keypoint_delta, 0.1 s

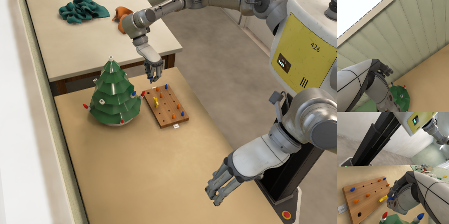R -20 907 999, -9 98 -19, 79 -5 -61, 5, tips 17 40 134, 26 62 135, 7 60 135, -11 45 63. L 184 617 350, 0 100 0, 91 0 41, 104, tips 9 10 133, 25 -112 135, 6 -113 135, -11 -113 131. Base. Camera 1059, 4 75 66, 100 -6 0

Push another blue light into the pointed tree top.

R464475527494493476487493481t500508498i499495498m500496498r500501498 L500500500 B500500500
